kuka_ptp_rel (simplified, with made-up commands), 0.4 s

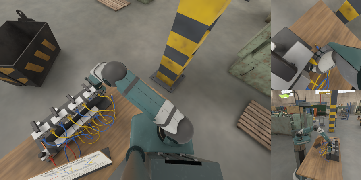R joints -57 62 80 36 100, 352 515 1001, -43 43 -80, 59 -53 -61, 27, tips 15 26 124, 21 68 125, 4 68 126. Torso joints 880. Base. Head 3 63. Camera 3 177 1812, 45 2 -89, 5 -100 0

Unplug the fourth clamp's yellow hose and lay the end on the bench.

PTP_REL {A1 -0.11, A2 -0.71, A3 1.84, A4 -1.50, A5 0.20}
GRIP(25.5)
SET_thumb({thumb_x -0.4, thumb_y 1.6, thumb_z -0.2})
